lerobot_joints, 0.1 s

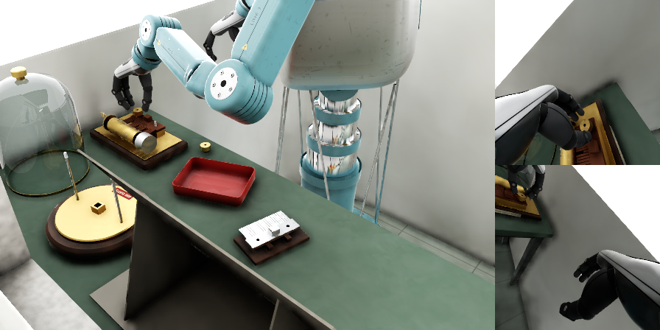R joints -2 13 -43 134 -22 -91 39, 323 -89 95, 0 0 -100, 100 0 0, 55, tips 15 12 124, 21 82 126, 4 82 125. L joints 24 38 -38 114 21 -70 34, 468 195 82, 0 1 -100, -98 21 1, 30, tips 15 -24 124, 24 -70 126, 6 -69 125. Torso joints 310. Base. Camera -24 1139 617, 19 -80 -57, -98 -22 -1
{"right_j1.pos": -2.2, "right_j2.pos": 12.7, "right_j3.pos": -42.7, "right_j4.pos": 134.2, "right_j5.pos": -22.2, "right_j6.pos": -90.9, "right_j7.pos": 38.9, "right_grip.pos": 57, "right_thumb_x.pos": 15.2, "right_thumb_y.pos": 12.1, "right_thumb_z.pos": 124.2, "right_index_x.pos": 21.1, "right_index_y.pos": 81.8, "right_index_z.pos": 125.6, "right_middle_x.pos": 4.2, "right_middle_y.pos": 82.0, "right_middle_z.pos": 125.4, "left_j1.pos": 24.1, "left_j2.pos": 37.9, "left_j3.pos": -37.9, "left_j4.pos": 113.7, "left_j5.pos": 20.5, "left_j6.pos": -69.9, "left_j7.pos": 34.0, "left_grip.pos": 32, "left_thumb_x.pos": 15.1, "left_thumb_y.pos": -24.1, "left_thumb_z.pos": 124.4, "left_index_x.pos": 24.2, "left_index_y.pos": -69.7, "left_index_z.pos": 125.5, "left_middle_x.pos": 6.1, "left_middle_y.pos": -69.4, "left_middle_z.pos": 125.4, "t1.pos": 310.0, "forward.pos": 0.0, "left.pos": 0.0, "turn_left.pos": 0.0}

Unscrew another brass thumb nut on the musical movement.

{"right_j1.pos": -2.1, "right_j2.pos": 12.7, "right_j3.pos": -42.7, "right_j4.pos": 134.2, "right_j5.pos": -22.2, "right_j6.pos": -90.9, "right_j7.pos": 38.8, "right_grip.pos": 58, "right_thumb_x.pos": 15.3, "right_thumb_y.pos": 11.4, "right_thumb_z.pos": 124.4, "right_index_x.pos": 21.1, "right_index_y.pos": 82.6, "right_index_z.pos": 125.7, "right_middle_x.pos": 4.2, "right_middle_y.pos": 82.2, "right_middle_z.pos": 125.4, "left_j1.pos": 30.8, "left_j2.pos": 45.7, "left_j3.pos": -42.6, "left_j4.pos": 108.0, "left_j5.pos": 46.3, "left_j6.pos": -56.3, "left_j7.pos": 4.7, "left_grip.pos": 32, "left_thumb_x.pos": 14.9, "left_thumb_y.pos": -24.2, "left_thumb_z.pos": 124.4, "left_index_x.pos": 23.4, "left_index_y.pos": -70.0, "left_index_z.pos": 125.5, "left_middle_x.pos": 6.1, "left_middle_y.pos": -69.4, "left_middle_z.pos": 125.7, "t1.pos": 310.1, "forward.pos": 0.0, "left.pos": 0.0, "turn_left.pos": 0.0}
